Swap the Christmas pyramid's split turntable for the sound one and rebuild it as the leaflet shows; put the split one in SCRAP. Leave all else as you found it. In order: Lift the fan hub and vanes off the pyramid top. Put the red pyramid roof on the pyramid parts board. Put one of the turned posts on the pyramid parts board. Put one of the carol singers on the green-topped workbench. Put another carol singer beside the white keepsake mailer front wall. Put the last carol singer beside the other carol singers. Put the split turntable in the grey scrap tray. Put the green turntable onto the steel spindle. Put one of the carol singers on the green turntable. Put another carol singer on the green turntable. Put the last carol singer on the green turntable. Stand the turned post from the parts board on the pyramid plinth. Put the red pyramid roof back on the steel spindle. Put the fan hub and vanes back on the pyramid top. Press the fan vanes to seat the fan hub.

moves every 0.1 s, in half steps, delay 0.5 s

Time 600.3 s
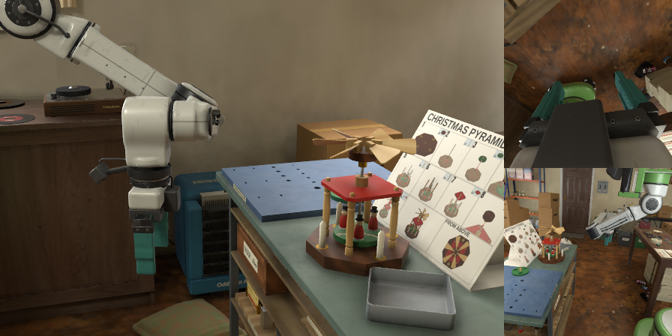C517 R459615481500600500495500400094e467570562

hold
B503502500
B509506500
B518511500
B525515500
B529518500
B530519500
B528518500
B524516500
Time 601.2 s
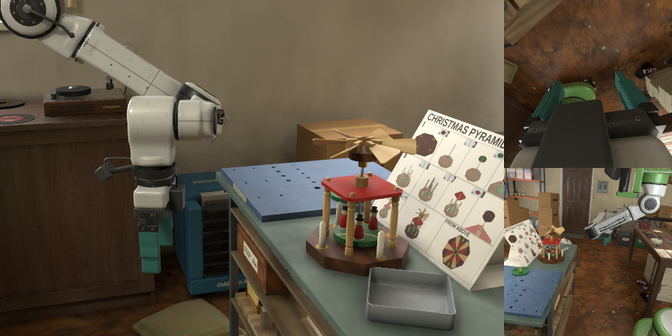C517 R463615484500600500495500400094e471570565

B518511500
B509505500
hold
hold
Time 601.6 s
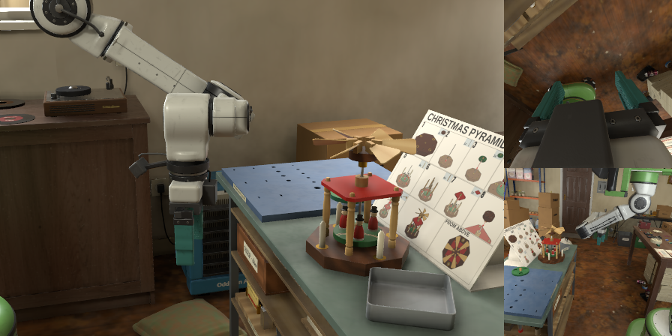C517 R477616491500600500495500400094e484570572

hold
hold
hold
R502484502e514480501
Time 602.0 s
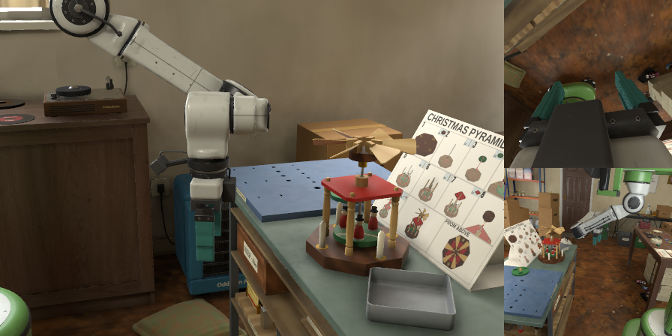C517 R481615493500600500495500400094e489570575

R504462504500498500500e528454503
R518434514500494500500e543420512
R535414527500488500500e549396527
R556408543500480500500e537404545
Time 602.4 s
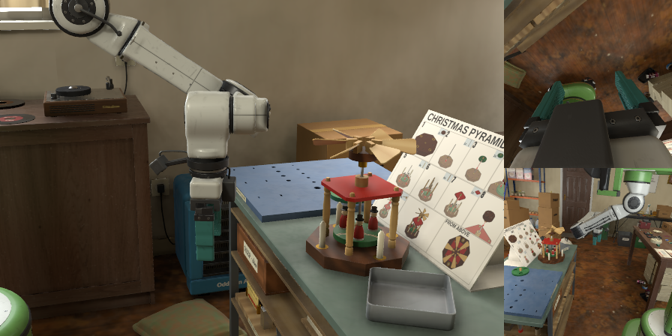C517 R481615494500600500495500400094e489570575

R570412553500474502500e524410558
R580422560500470502500e511426567
R587432564500468500500e500446564
R589442568500468500500e494458561
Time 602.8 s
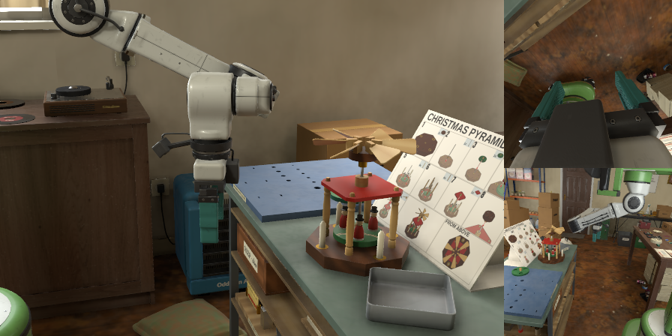C517 R485603497500600500500500400094e497554578

R593446569500468500500e494440561
R595450571500466500500e493436553
R596456573502466500500e490454545
R596462573502466500500e489472535
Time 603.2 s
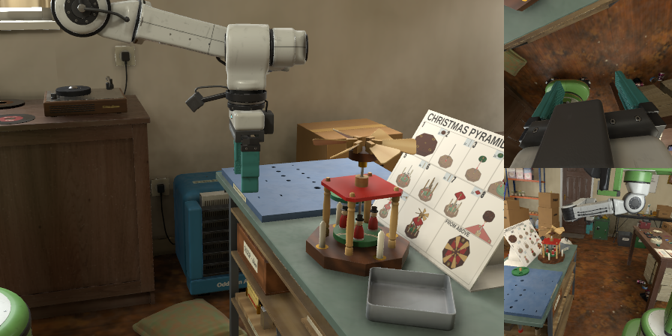C517 R502586509500600500521500402094e500539590

R598464573500464498500e491472529
R600468575500464498500
R598474575500464500500
R593482571500466500500
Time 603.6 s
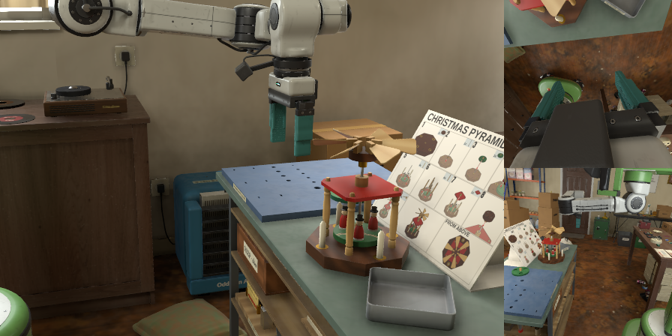C517 R522576524499600500544500410094e498528602

R585490564502470498500
R563502546502478498500
R537510526500488498500
R515510511500494498500
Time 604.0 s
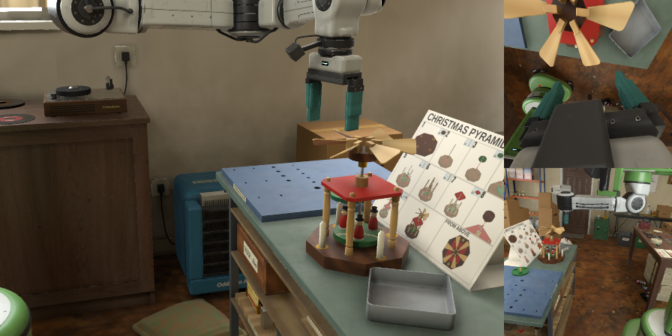C517 R543569539499600499566500425094e497523606

hold
hold
R499508510e499494506
R500520522e493504515
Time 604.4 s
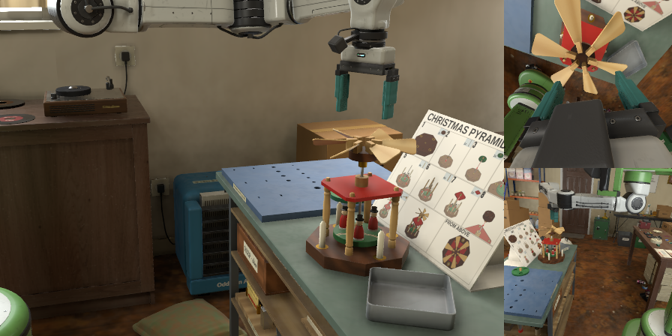C517 R556569550499600499578500437094e497522605

R500536524e495516513
R502552516500500500500
R501552508
R500548504
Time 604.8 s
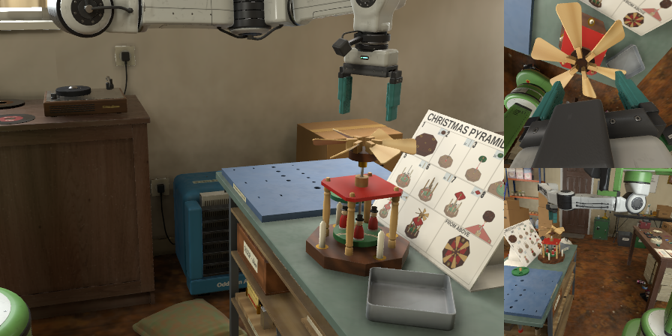C517 R557570551500600500578500438094e497522606

R498544500
R498538500
R500532498
R500526500
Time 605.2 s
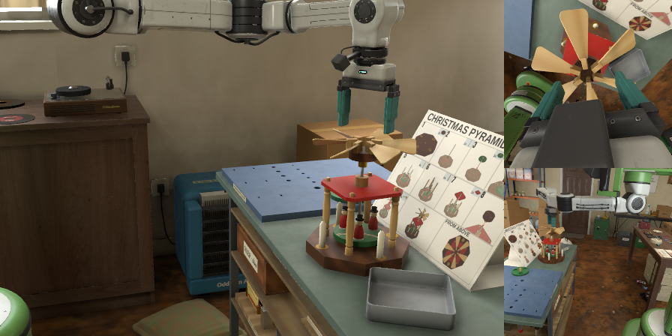C517 R557579555500600500578500438094e495527608

R498516500
hold
R500500500
R500500500500500500477
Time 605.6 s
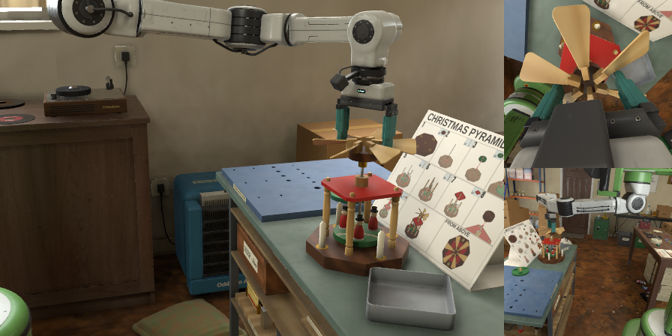C517 R557588555500600500578500438094e495532608

hold
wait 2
R500498500
hold
R500496500
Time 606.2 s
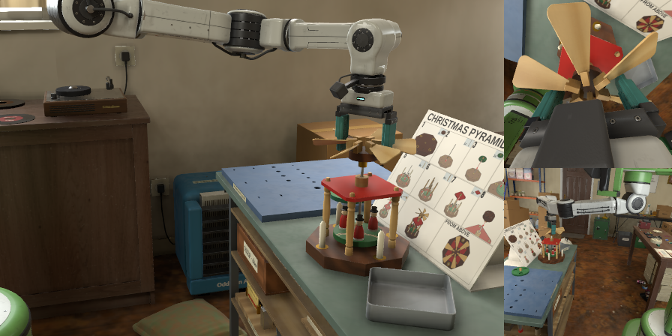C517 R557590555500600500578500438094e495533608

R500484500
R500468500
R498458502e502472504
R493456511
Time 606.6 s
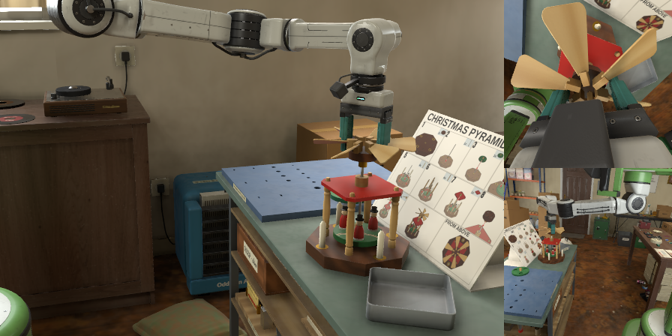C517 R557590555500600500578500438073e495533608

R480472538
R465492568
R455508589
R449516597e440512582
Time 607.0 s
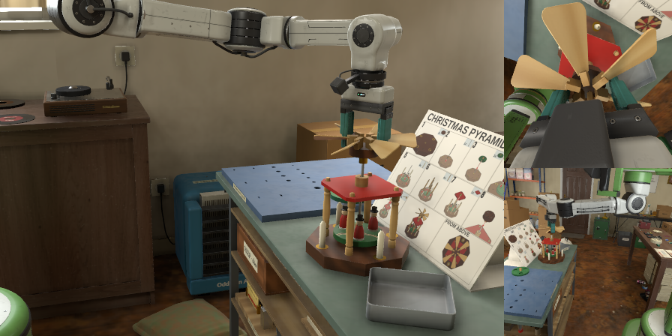C517 R557586555500600500578500438072e495530609

R448522600e435510579
R448524600
R447530598
R449530597
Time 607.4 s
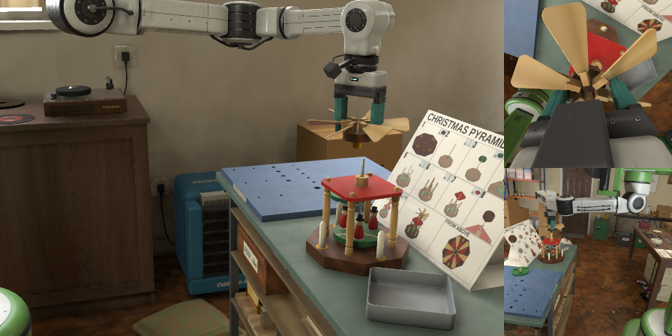C517 R552582565500600500578500438072e488530621

R449532597e425514556
R449534597
R449534597
R449536595
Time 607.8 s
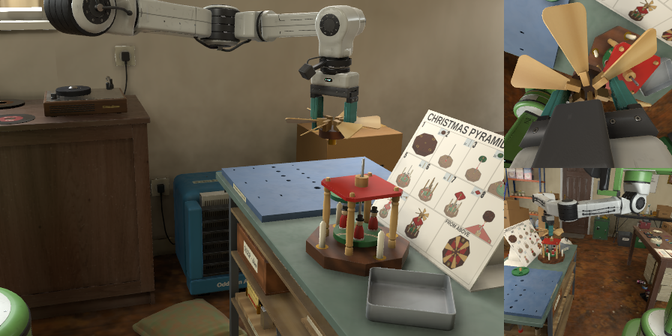C517 R541587586500600500578499438072e473534637

R451540595e427514531
R451542595e428510527
R451542595
R451544593
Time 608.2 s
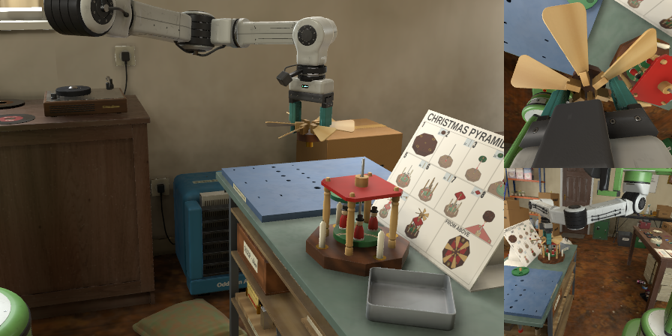C517 R531594607500600500578499438072e456538648

R451548591
R453550591
R455554589e450516505
R454558587e454516503
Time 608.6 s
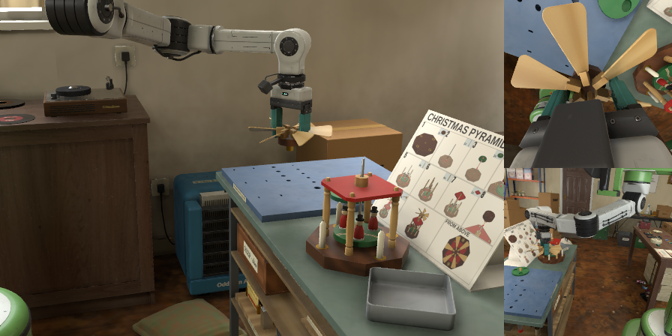C517 R520603627500600500578500438072e440541654

R456562583e464520500
R461568574
R471564555502500500500
R479556536
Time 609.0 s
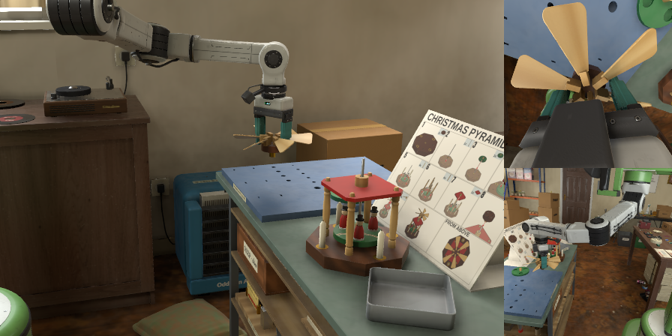C517 R510613647500600499578499438072e427546656

R490542519
R497528508
R500514502
hold
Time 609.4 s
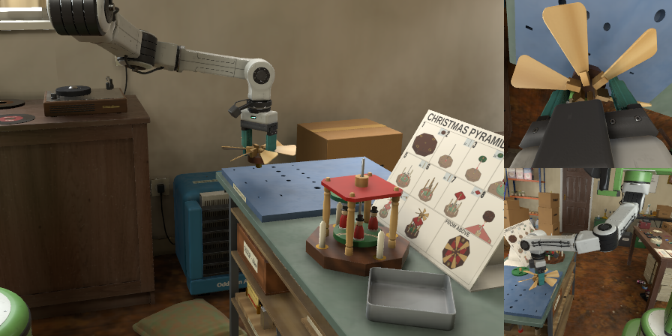C517 R502627663500600499578500438072e421551655

hold
R498500500500500500522
hold
hold
